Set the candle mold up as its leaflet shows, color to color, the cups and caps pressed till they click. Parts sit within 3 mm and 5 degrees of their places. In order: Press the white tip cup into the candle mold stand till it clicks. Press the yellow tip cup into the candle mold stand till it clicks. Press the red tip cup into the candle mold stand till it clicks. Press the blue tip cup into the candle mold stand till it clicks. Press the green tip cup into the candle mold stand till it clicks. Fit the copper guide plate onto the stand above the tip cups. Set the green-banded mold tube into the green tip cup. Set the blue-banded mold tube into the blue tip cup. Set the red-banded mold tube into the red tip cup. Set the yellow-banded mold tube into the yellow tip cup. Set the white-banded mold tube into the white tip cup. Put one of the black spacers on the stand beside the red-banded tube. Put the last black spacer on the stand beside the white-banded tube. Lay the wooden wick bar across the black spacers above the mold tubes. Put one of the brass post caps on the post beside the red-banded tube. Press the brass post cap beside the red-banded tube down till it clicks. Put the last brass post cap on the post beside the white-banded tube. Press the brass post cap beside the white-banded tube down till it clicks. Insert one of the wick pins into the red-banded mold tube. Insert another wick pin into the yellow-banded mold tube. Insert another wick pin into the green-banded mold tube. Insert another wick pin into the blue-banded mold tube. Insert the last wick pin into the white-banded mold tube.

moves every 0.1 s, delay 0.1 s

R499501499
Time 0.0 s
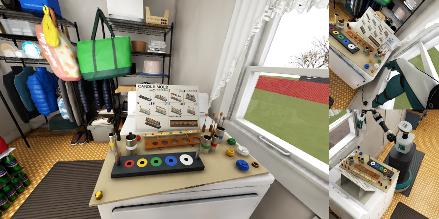C523 R607516292500600500472500596096t515488623i521606624m504606625r487607622l472604602e619528216 E483511

B499504504
B495515512
B490529524
B486541534
B484547539
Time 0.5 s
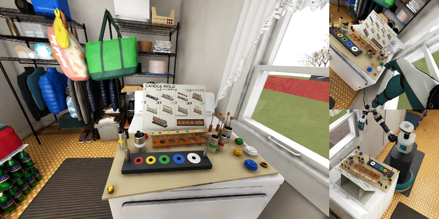C523 R606516291500600499472500596096t515488623i521606624m504606625r487607622l472604602e617527215 E483511

B483548539
B485542535
B489532527
B494518516
hold
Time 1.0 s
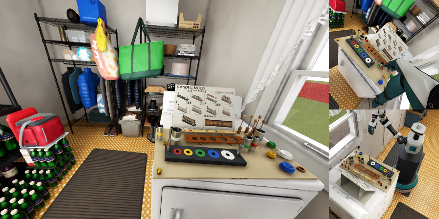C523 R608516292500600500472500596096t515488623i521606624m504606625r487607622l472604602e622529218 E483511

hold
hold
hold
hold
hold
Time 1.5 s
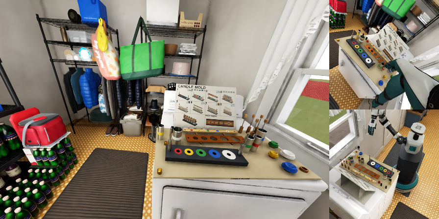C523 R607516292500600500472500596096t515488623i521606624m504606625r487607622l472604602e619528216 E483511

hold
hold
hold
R498498498
R498493497e498488497
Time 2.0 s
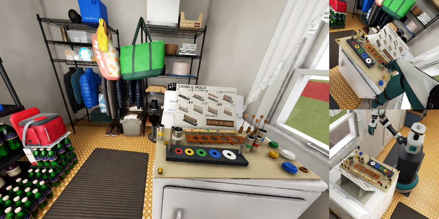C523 R607516292500600500472500596096t515488623i521606624m504606625r487607622l472604602e619528216 E483511

R499488497e501484497
R500484498501500500500e503480498
R499482499e501476497
R499478499e498469494
R498475499e495464492
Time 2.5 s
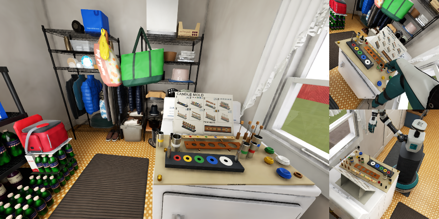C521 R606517296500600501471499596096t515488623i521606624m504606625r487607622l472604602e618530220 E483511

R498477499e497468494
R498478499e499470496
R499480500e501473497
R499480501e500472497
R498480501e499471497
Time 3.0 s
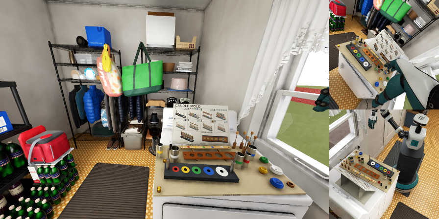C518 R604518303500600501471499596096t515488623i521606624m504606625r487607622l472604602e616529224 E483511

R498480500e499472497
R498480500e499472497
R498480500e499473498
R498480501e499472498
R498481501e499473499
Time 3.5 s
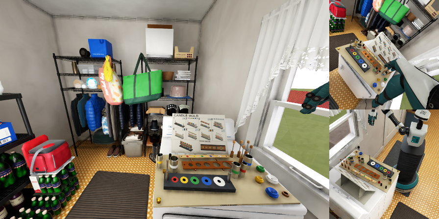C515 R602520308500600501471499596096t515488623i521606624m504606625r487607622l472604602e614528228 E483511

R499481501e499474499
R498481501e498473498
R498483501e499475499
R498483501e499476499
R498483501e500477500
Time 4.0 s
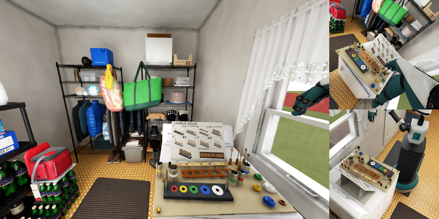C514 R601521313500600501471499596096t515488623i521606624m504606625r487607622l472604602e613528230 E483511

R498482501e499474499
R498483501e499475500
R498482501e498475500
R498482501e499475500
R498482501e499475500
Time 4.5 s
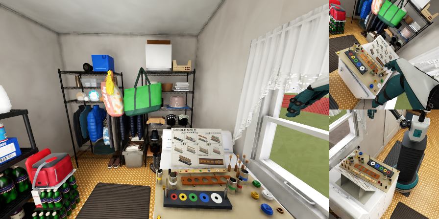C513 R600522316500600500471500596096t515488623i521606624m504606625r487607622l472604602e612528233 E483511

R498484502e500477501
R498483502499500500500e499476501
R498483502e500476501
R498483501e501478501
R497487501e505485503
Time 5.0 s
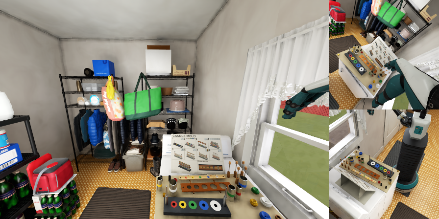C512 R599523318500600500471500596096t515488623i521606624m504606625r487607622l472604602e612528234 E483511

R498491501e504489503
R498496501
hold
hold
hold
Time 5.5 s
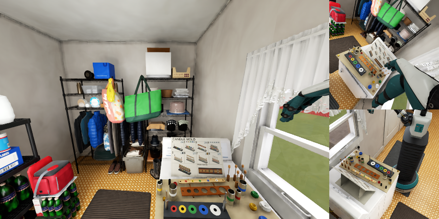C512 R599525318500600500471500596096t515488623i521606624m504606625r487607622l472604602e614530236 E483511

hold
hold
E499503
E494521
E485551
E476583
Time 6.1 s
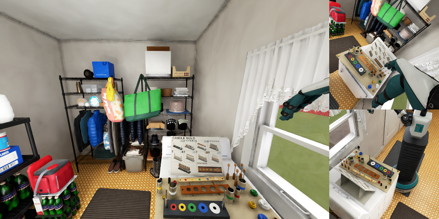C513 R598524319500600500470500596096t515488623i521606624m504606625r487607622l472604602e613529236 E483512

E470602
E471601
E477579
hold
hold
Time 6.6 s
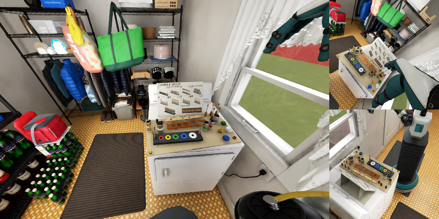C541 R584512334500600500457500590096t515488623i521606624m504606625r487607622l472604602e611517254 E475541

hold
hold
hold
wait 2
R498502501
R499503505500501500500
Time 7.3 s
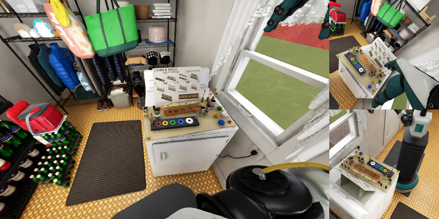C543 R583511335500600500456500590096t515488623i521606624m504606625r487607622l472604602e610516256 E474543

R500507511500502500500
R501512520500503500500
R501518528499505500500
R502523536499507500500
R503529542499508500500
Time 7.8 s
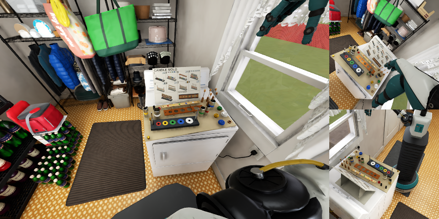C543 R584516344499600499461501592096t515488623i521606624m504606625r487607622l472604602e611518262 E474543

R503536547500509500500
R503543550500510500500
R502550553500511500500
R502557552500511500500
R501563550500511500500
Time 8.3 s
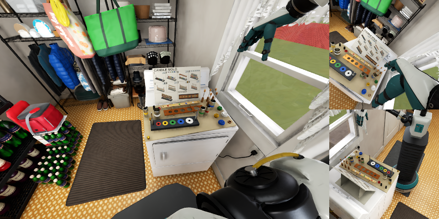C543 R587540372498600498480502598096t515488623i521606624m504606625r487607622l472604602e611533282 E474543

R501569547500512500500
R500574542500513500500
R499577535501512499500
R498579528501511499500e491557519
R498577521501510499500e490556513
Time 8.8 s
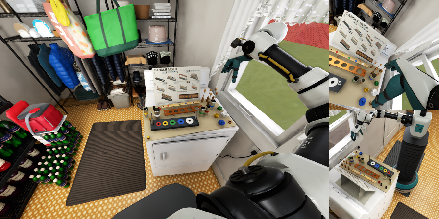C543 R587577393497600498500502600096t515488623i521606624m504606625r487607622l472604602e608557295 E474543

R497575515501510499500
R497572509501509499500
R496566503501508498500
R496558499501507498500
R496550496501506499500
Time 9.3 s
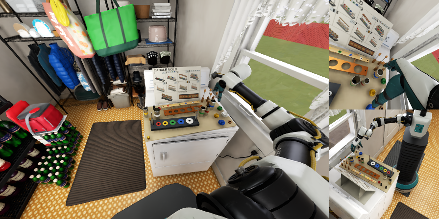C543 R586610397499600499515501599096t515488623i521606624m504606625r487607622l472604602e603577296 E474543

R497542495501504499500
R497533495501503499500
R497523496
R498513497500502500500
R499505498
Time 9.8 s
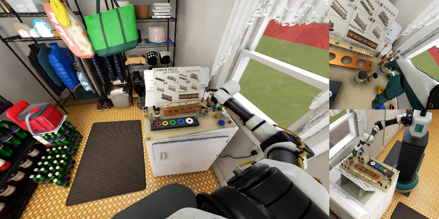C543 R585627396500600500521500598096t515488623i521606624m504606625r487607622l472604602e600590293 E474543

hold
hold
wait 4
R498501499
hold
hold
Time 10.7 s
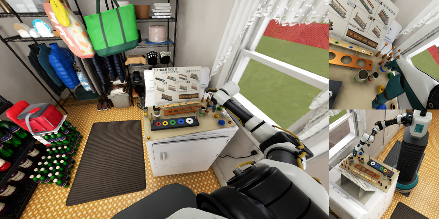C543 R585628395500600500522500598096t515488623i521606624m504606625r487607622l472604602e600591293 E474543

R499500499
hold
Ri499500500m500493500r500499500
Ri497500500m500467494r500480501l501492504
Ri495500500m501444473r501448487l503463506
Ri495500500m502449457r502437457l507439486
Rm501471460r502457447l506445457
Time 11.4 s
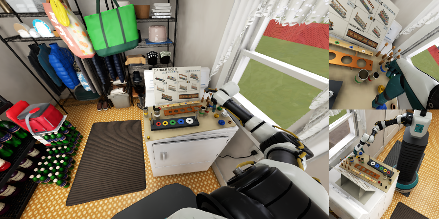C543 R585628395500600500522500598080t515488623i517605624m505560610r488569617l473580609e600591293 E474543

Rr502485460l504473453
Rm501498492r501499486l501496471
Rm501500494r500500498l500501493
R500500499500500499500t500503501i500494501r500500497l501500497
R508503500499502497500t500512502i500483502m500500497l500500498
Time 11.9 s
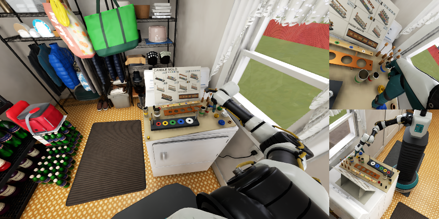C543 R585628395500600500522500598071t515488623i515604624m506544575r490540569l479539562e600591293 E474543

R518507502498505493500t500511501i500483501
R529511504496508489500t500513500i500487500
R536513504495510487500t500509500i500490500
R539515504495511486500t500511500i500494500
R540516504495511485500t500504500
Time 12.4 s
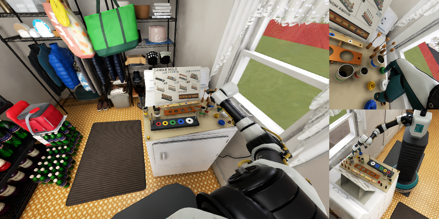C543 R599632397515599493533502594044t515505625i515583625m506544574r490540566l479539560e593598296 E474543

R538519503495511485500t500517499i501484498m500500498r500501498l500501499
R534521503496510487500t500503500i500499500m500500501r500501500l501500500
R523521501497506491500t500503500m500500501
R511518500498503495500m500500501r500500501l500500501
R503512499500501497500
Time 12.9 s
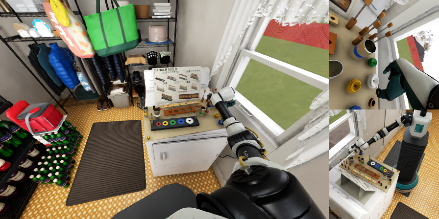C544 R616642398532593482548501588032t515514625i515579625m506544574r490541566l479539559e579603304 E474543

R500505499
hold
hold
hold
R500508499
R500515499
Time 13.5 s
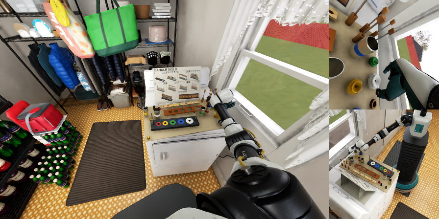C543 R616644398533593482548500588033t515514625i515580625m506544574r490541566l478539560e577604305 E474543

R499517498
R499512498
R499507498
hold
R499500499500500500500
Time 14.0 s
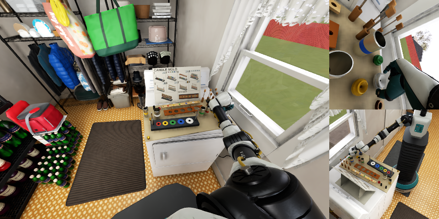C543 R616650398533593482548500588033t515514625i515580625m506544574r490541566l478539560e575606305 E474543

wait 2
Rt500513500i500488500
hold
Ri500489500
Rt501509498i501493499m500500499r500500499l500500499
R500493499t501510498i501492498m500500498r500500497l501500498
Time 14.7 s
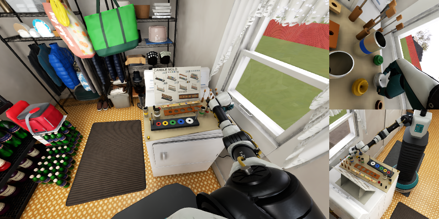C543 R616650398533593482548500588022t515521625i515573626m506543574r490541566l478539560e575606305 E474543

R500479499t501513497i502488497m500500497l501500497
R500462499t500514497i501487497m500500497r500500497
R498450498t501515497i501486497m500500497r500500497l500500497
R495444497t501516497i501485497m500500497r500500497
R492442497500499500500t502517496i502484496m500500497r500500497l500500498
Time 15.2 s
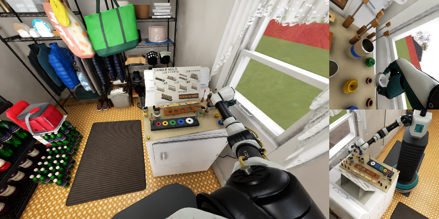C544 R616634398533593482548500588020t515522625i515572625m506544570r490540562l479539556e581601305 E474543

R487452495500498501500t502518496i503483496m500500497r500500497l501501498
R480466494500497501500m500500497l501501498
R474479492499497500500i502483496m500500497r500501498l500501498
R471488492499497500500t501517496m500500497r500501498l500501498
R470493492500496500500m500501498
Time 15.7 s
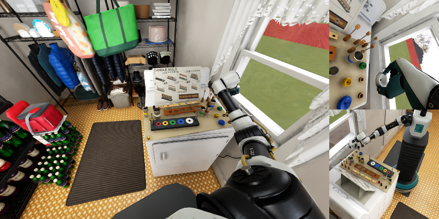C543 R608615396533593483545500589020t515523625i516572625m506544566r491541559l479540553e584597306 E474543

R470495491500496500500m500501498r499501498l500501499
R470495491500496500500m500501499
R470494492500496500500r499501499l500501499
R470494492500496500500
R470494491500496500500
